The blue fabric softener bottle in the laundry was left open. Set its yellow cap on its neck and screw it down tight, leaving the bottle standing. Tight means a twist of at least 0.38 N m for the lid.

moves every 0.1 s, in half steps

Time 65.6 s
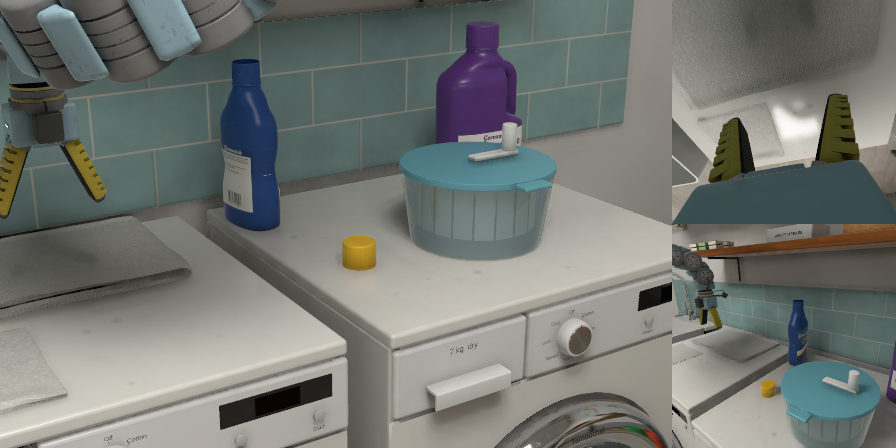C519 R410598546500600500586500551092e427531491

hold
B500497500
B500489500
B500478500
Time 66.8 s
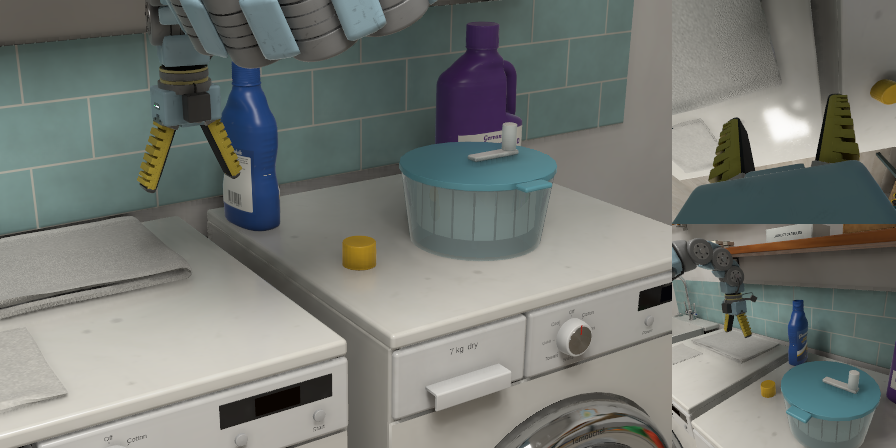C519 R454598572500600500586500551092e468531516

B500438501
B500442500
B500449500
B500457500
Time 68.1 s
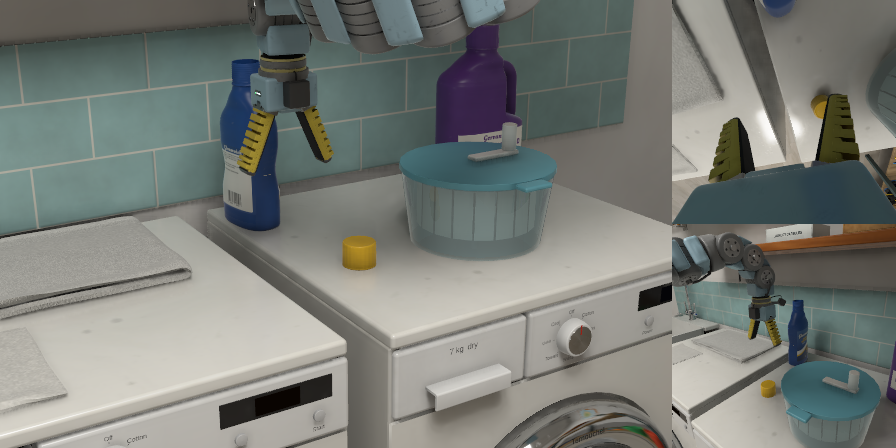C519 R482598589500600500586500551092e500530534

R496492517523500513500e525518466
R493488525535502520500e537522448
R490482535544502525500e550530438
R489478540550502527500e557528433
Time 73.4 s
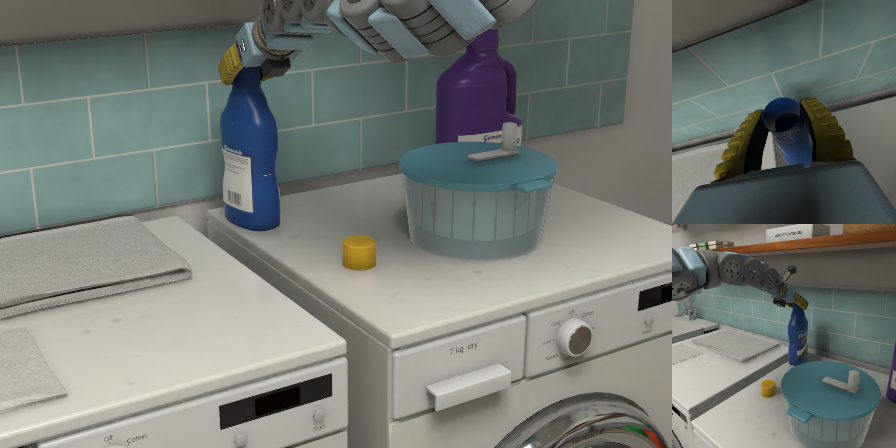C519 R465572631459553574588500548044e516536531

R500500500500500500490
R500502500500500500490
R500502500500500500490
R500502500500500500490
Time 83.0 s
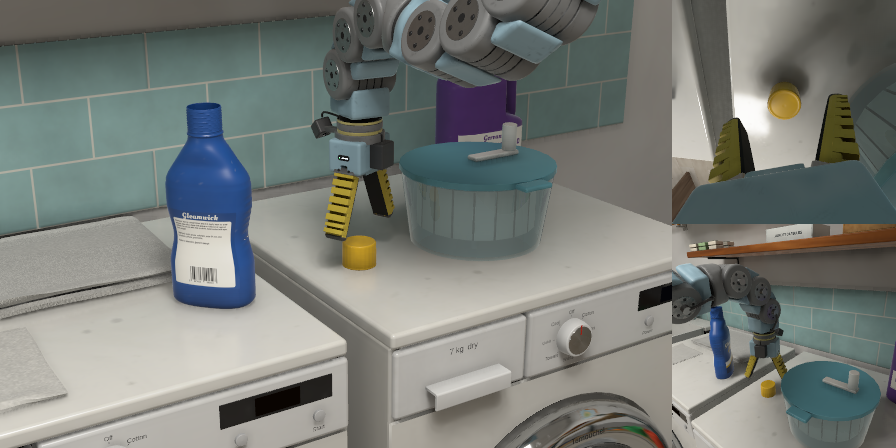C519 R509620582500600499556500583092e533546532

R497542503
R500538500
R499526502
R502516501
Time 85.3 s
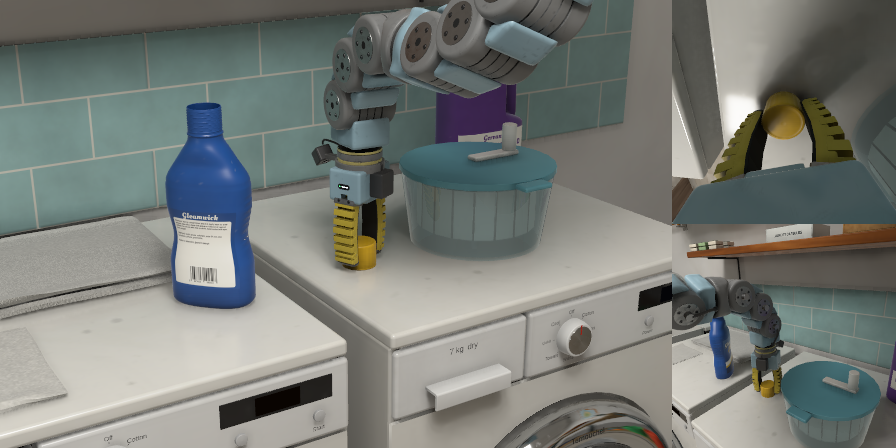C519 R508629583500600500557500582045e534549533

R500472500
R498442499500498500500
R492412494500490500500
R486392489500480497500
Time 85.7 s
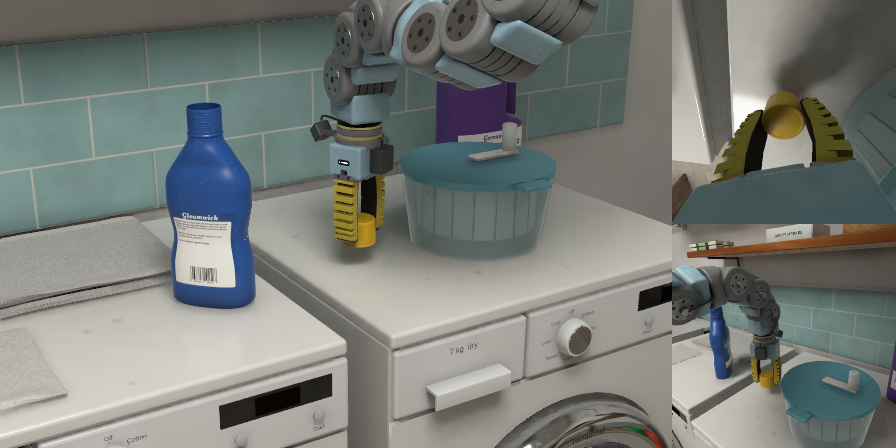C519 R508617582499600501554500584045e534545531

R472384477500466497500e485460490
R458386469498450499500e463452483
R452398461498440499500e440444469
R450410460497436497500e420432456
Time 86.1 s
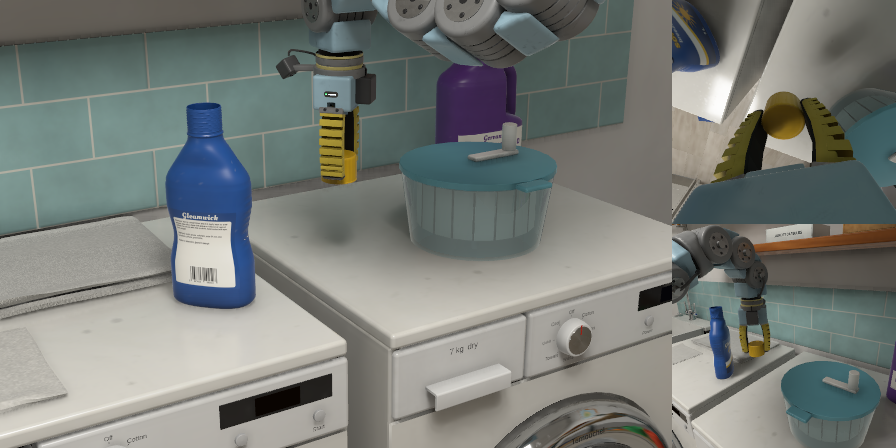C519 R500592576499600501522499598045e527535526

R444408458497430497500e406414447
R441404449497424497500e408402441
R434406442500416497500e418400439
R427414438500410497500e428400439
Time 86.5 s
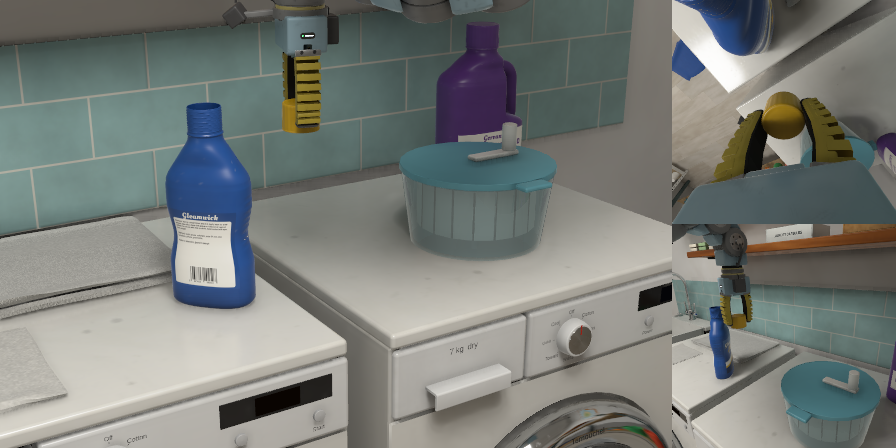C519 R487572566499600501466499594045e509515513

R419430432498402499500e445424448
R413448427498398499500e461452456
R413468427500402500500e471472463
R417486431499410502500e477482471
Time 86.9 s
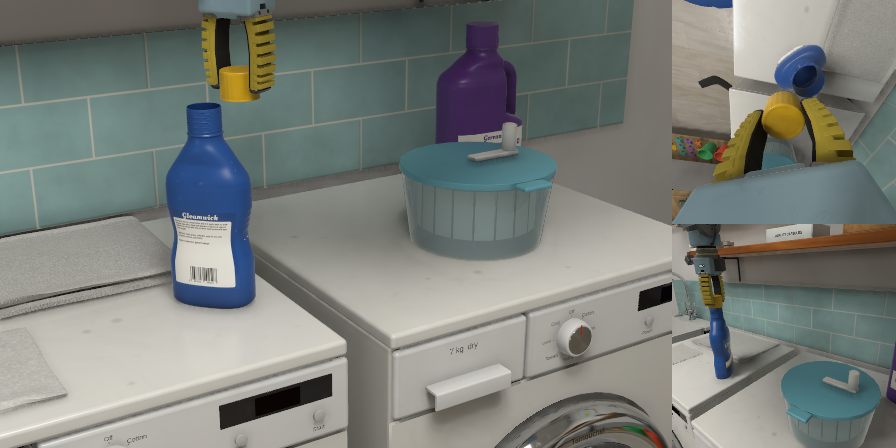C519 R469560551501600501412500547045e499503503

R434496444499426502500
R451500458499446502500
R473502476499470502500
R490502490497488500500
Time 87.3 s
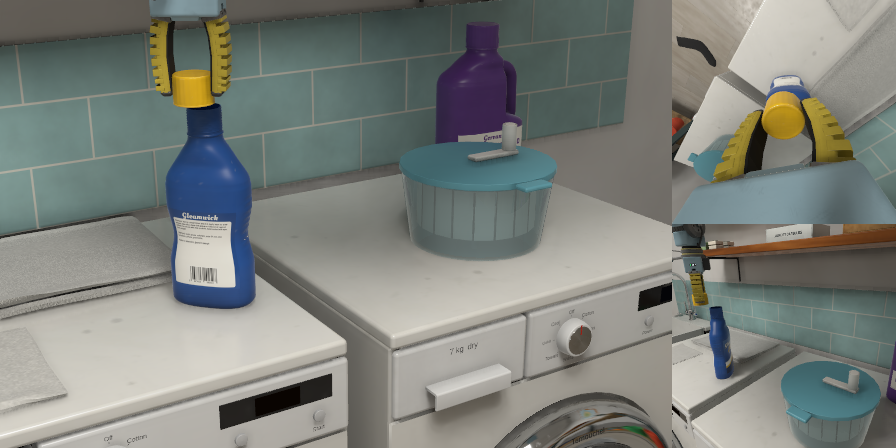C519 R458559541500600501400500507045e496502500

hold
R500500500
hold
R501500506
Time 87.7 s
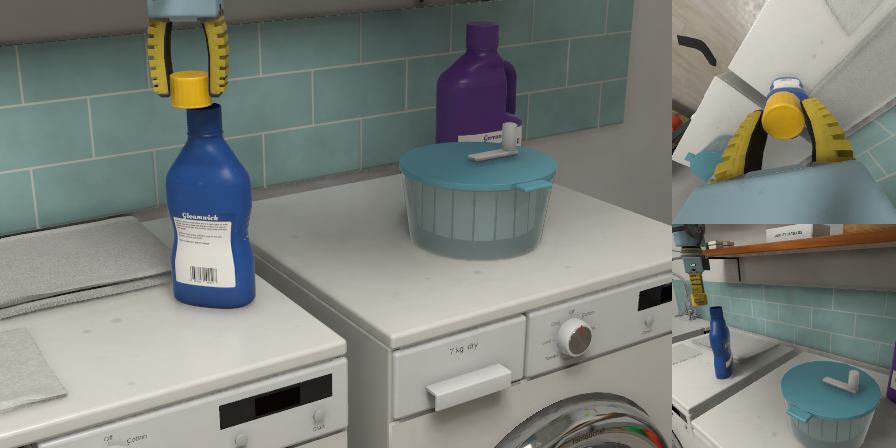C519 R458560541500600500400500506045e496502501

R503500515
R505500529
R507500539
R507502542
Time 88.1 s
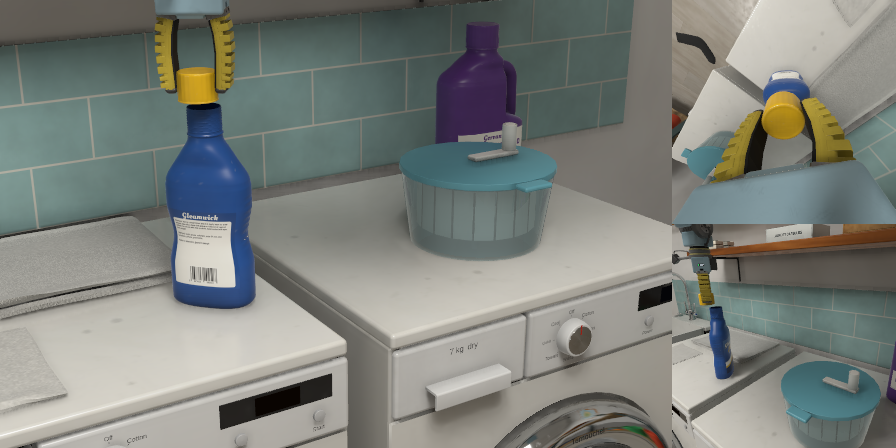C519 R459560548500600499400500506045e495503505

R505506538
R504510527
R503512513502500501500
R501508506
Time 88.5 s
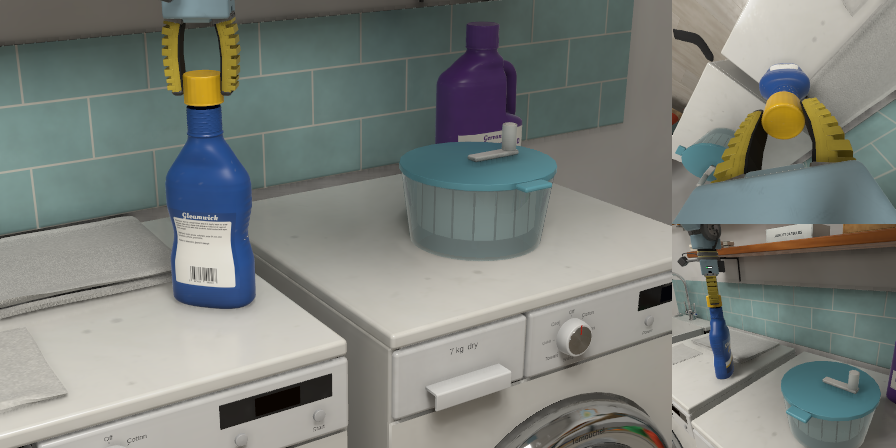C519 R460562553500600500400500506045e494505509

R500504500
hold
hold
hold
R499502502
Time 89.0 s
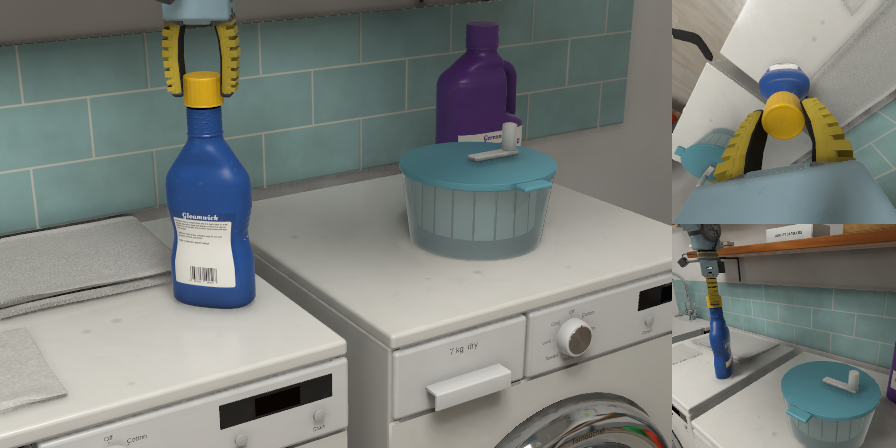C519 R460562553500600500400500506045e495505509

R499506502
R499508502
R500508500
R502510501
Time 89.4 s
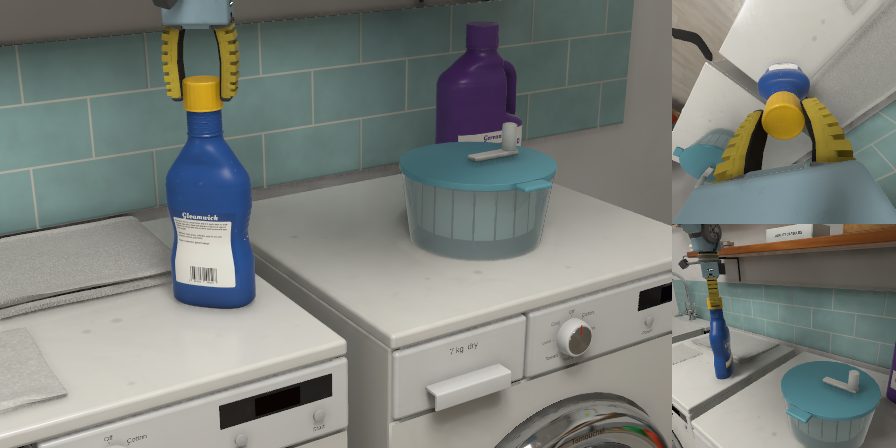C519 R459564553500600500400500506045e495506509

R502510501
R499510502
R499508502
R500508500
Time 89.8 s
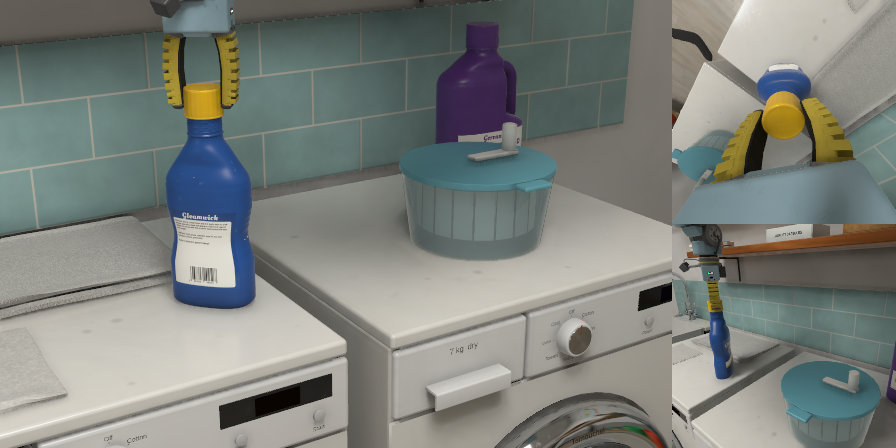C519 R459566553500600500400500506045e495507510

R500510500
R500510500e501498498
R499508502
R500508500
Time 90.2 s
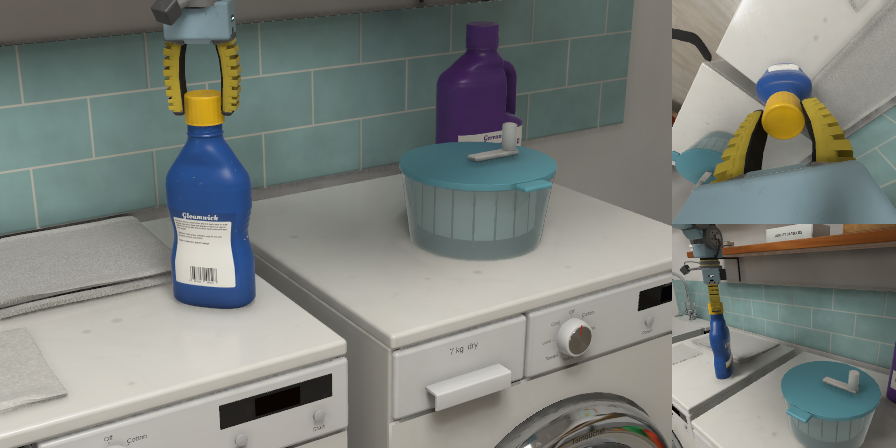C519 R459568553500600500400500506045e496507510

R500510500
R500512500
R498510499
R501508498
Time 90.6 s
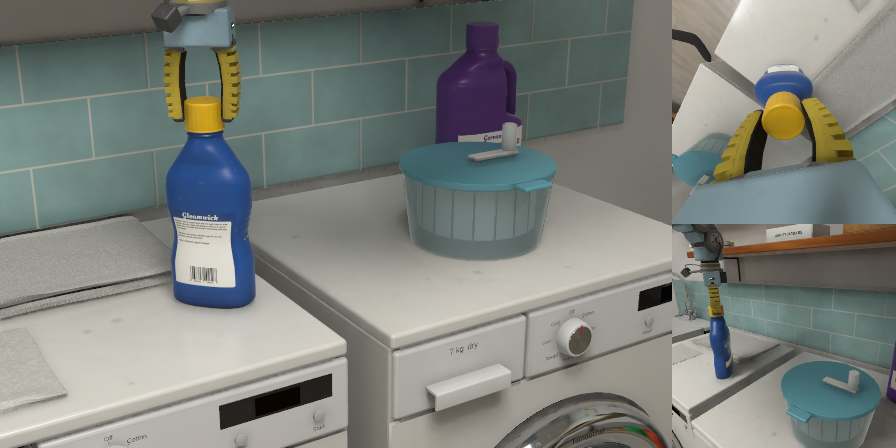C519 R459570553500600500400500506045e496508510

hold
hold
R501504498500506500500
R501504498500534500500
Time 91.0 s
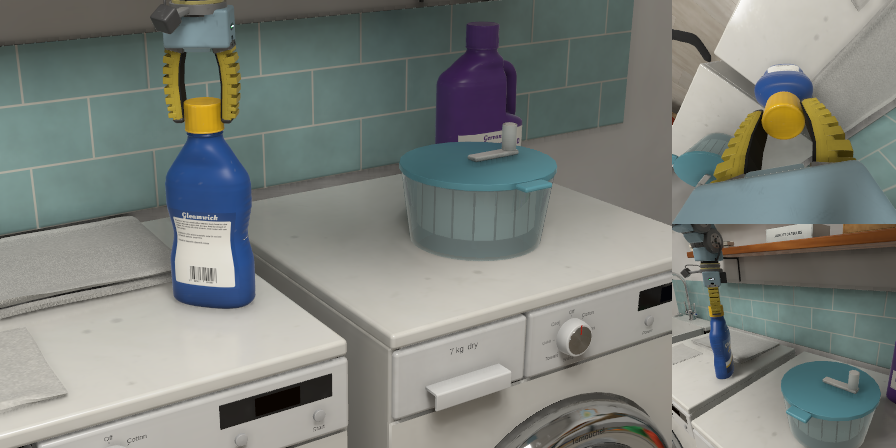C519 R459570553500600500400500508044e496508510

R501506498500562500500
R500506500500574500500
R500506500500576500500
R500504500500576500500
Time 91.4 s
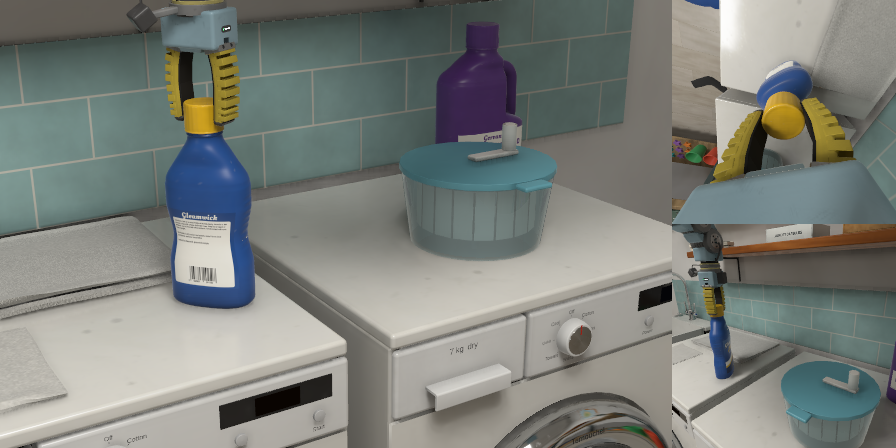C519 R459570553500600500417500555044e496507510

R502504501500576500500
R502504501500576500500
R502506501500576500500
R502506501500578500500
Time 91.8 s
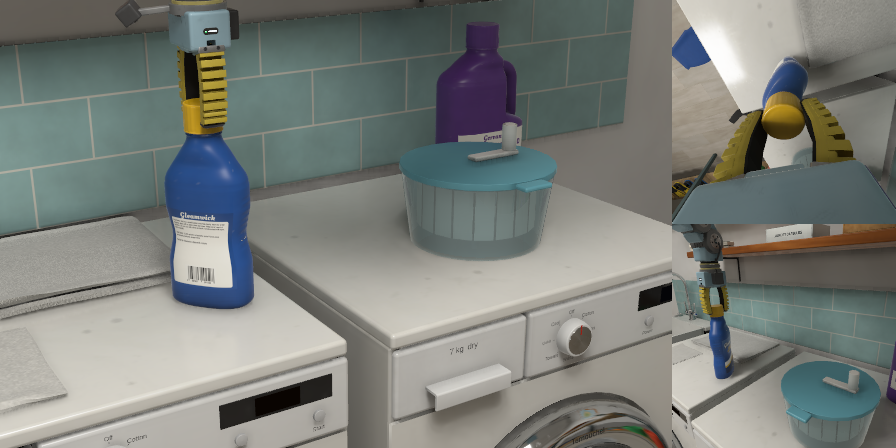C519 R459570553500600500453500588044e495506509

R502506501500578500500
R502504501500576500500
R502504501501576498500
R502506501501576498500
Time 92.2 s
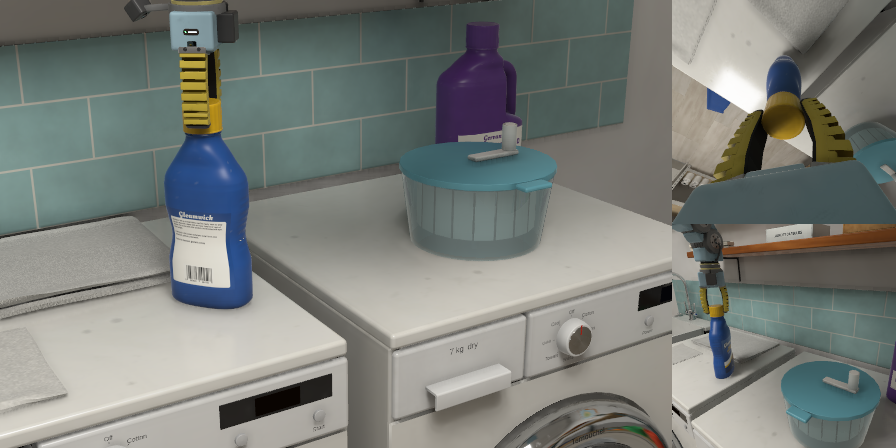C519 R459571553500600500516500599044e495505509

R504506501500576500500
R504506501500576500500
R503506503501578498500
R503506503501578498500
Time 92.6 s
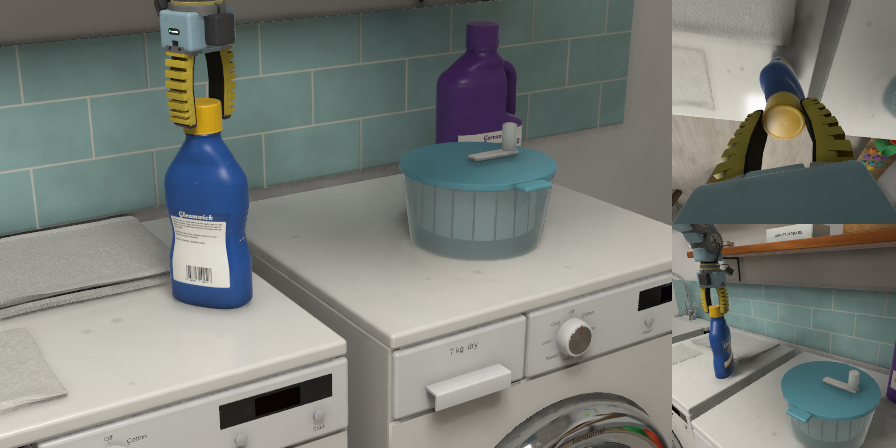C519 R459571553500600500567500574044e495504509

R503506503500576500500
R504504501501576498500
R504506501501576498500
R503506500501576498500
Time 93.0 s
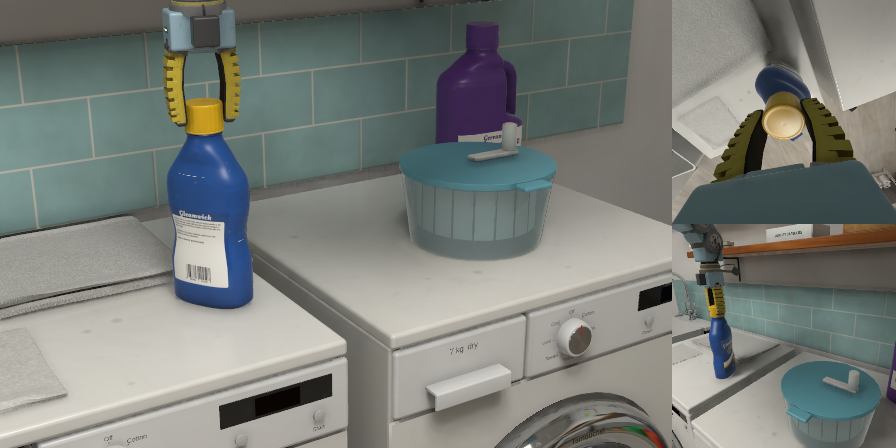C519 R459571553500600500596500527044e495503509

R503504500500576500500
R503504500500576500500
R503506500500576500500
R501506498500576500500
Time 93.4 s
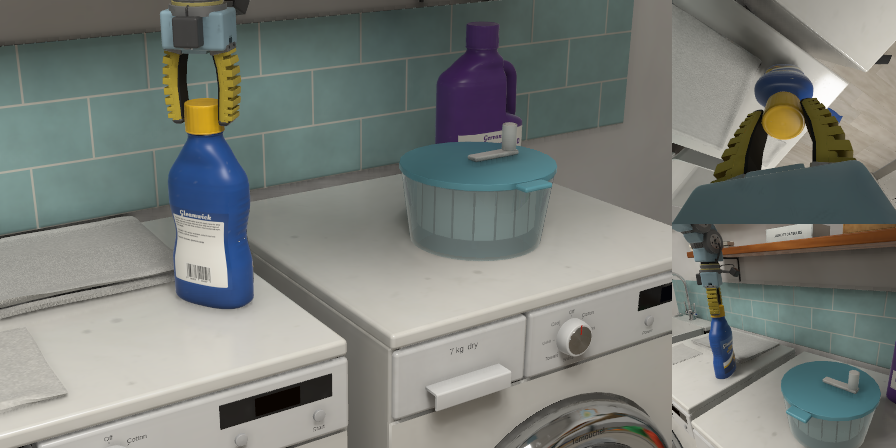C519 R459571553500600500595500470044e495503509

R503506500500576500500
R503506500500576500500
R504506498500576500500
R504506498500576500500
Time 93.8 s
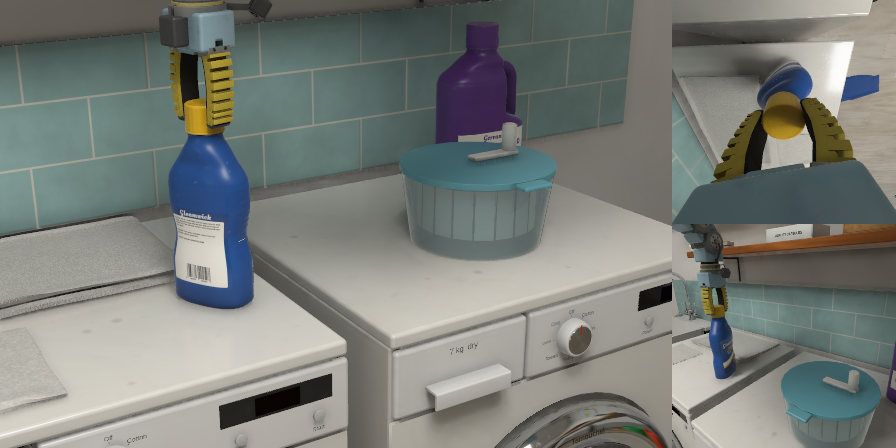C519 R459571554500600500564500423044e495503509

R503506497500576500500
R501504498500564500500
R501504498499534502500
hold
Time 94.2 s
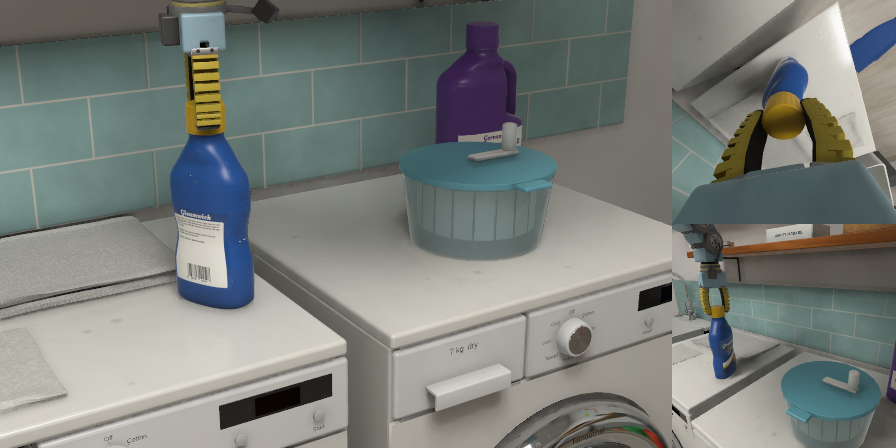C519 R459571554500600500526500403044e495503509

hold
R501500498500500500521
hold
hold
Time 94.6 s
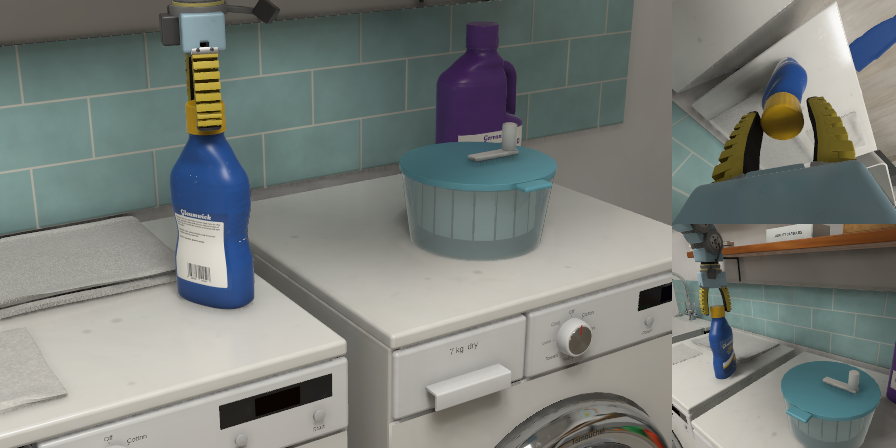C519 R459571554500600500525500403065e495503509

hold
hold
R500498500500486500500e500512503
R501494498500470500500e502526504
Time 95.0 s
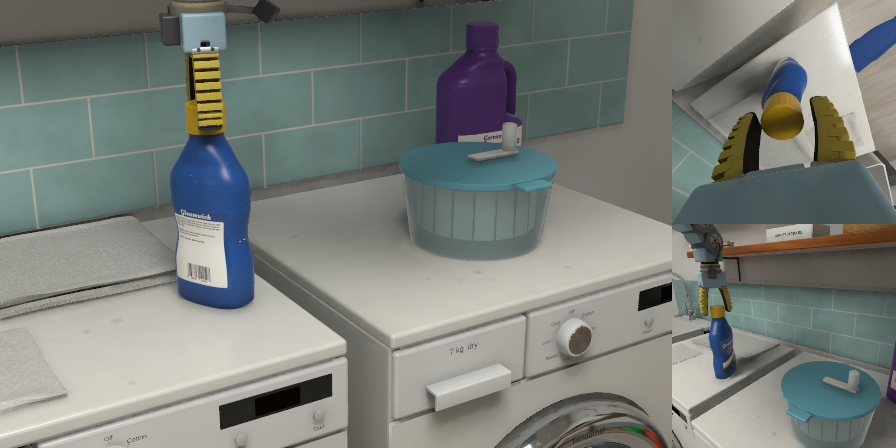C519 R459571553500600500530500404065e495504509

R500486497500450500500
R500478497498434499500e499512504
R497474500498424499500e495506506
R499474502500422500500e493492502
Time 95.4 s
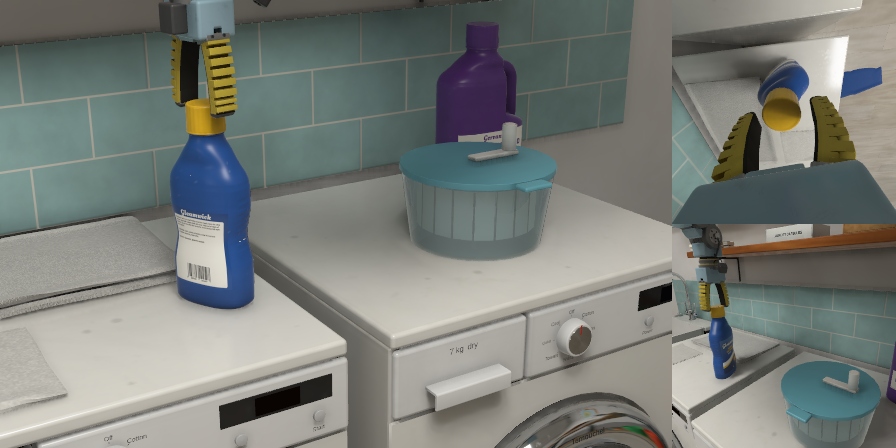C519 R459566553500600500569500428065e495507510

R499476502500428500500e493480497
R500480500500440500500e493482497
R500488500500462500500
hold
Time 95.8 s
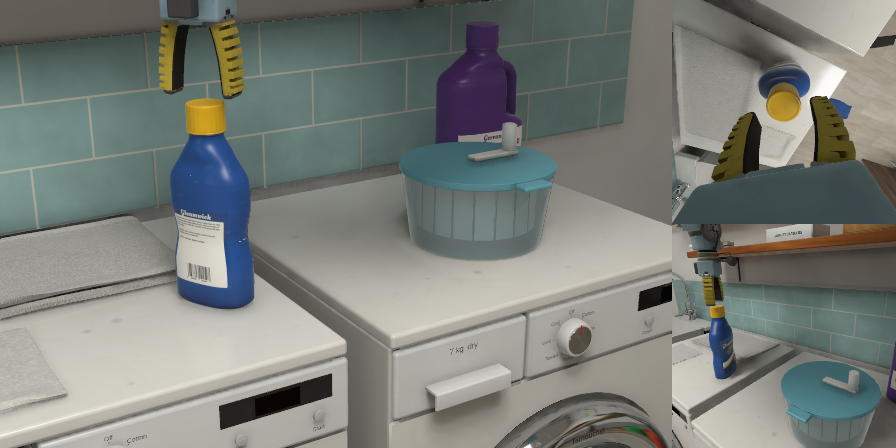C519 R459562553499600500593501464065e494504509

hold
hold
hold
R503500500
hold
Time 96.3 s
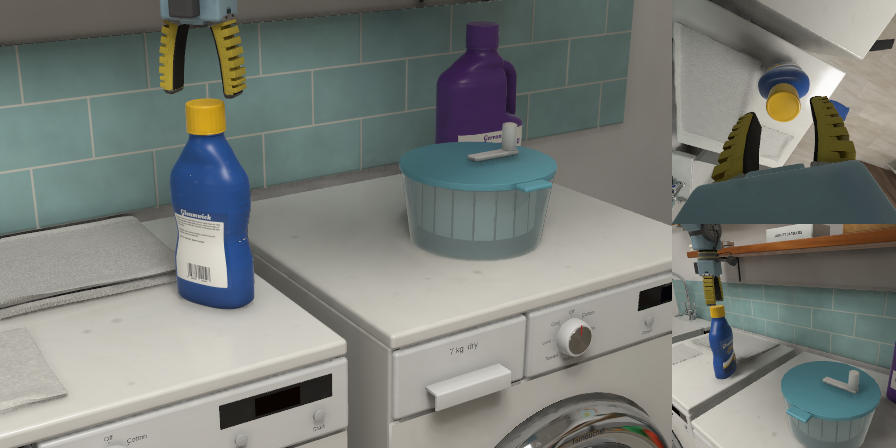C519 R460562553499600500594501465065e494504509

hold
hold
R502500501500470500466
R502500501500438500500
R500502500500418500500
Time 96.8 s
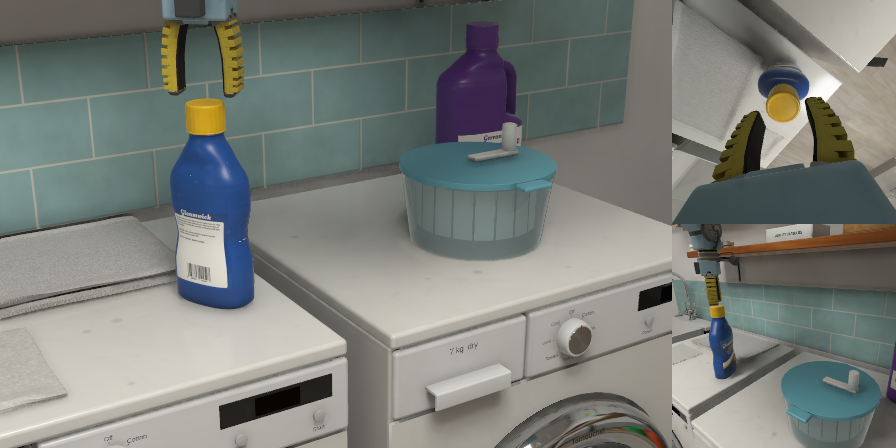C519 R460562553499600500599501487047e495505509

R500502500501408498500
R502500501501404498500
R502500501500402500500
R502500501500402500500
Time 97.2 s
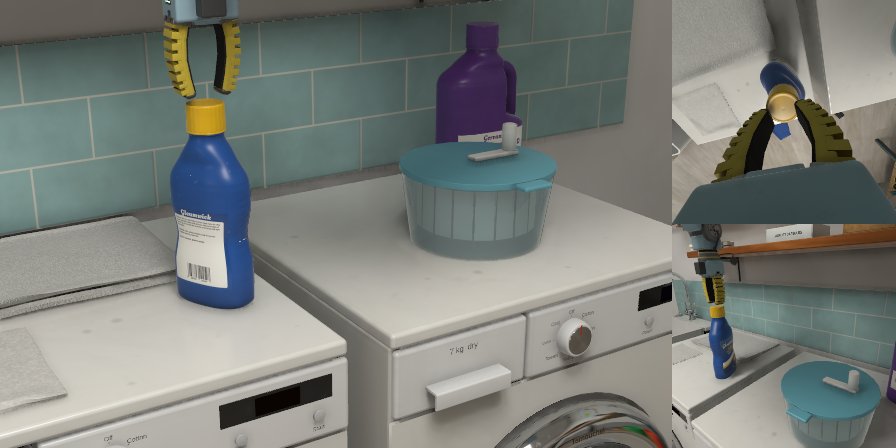C519 R460562554500600500583500555032e495506510

R502500501500400500500
R502500501500400500500
R502502501500404500500
R500504500500410500500e498488496
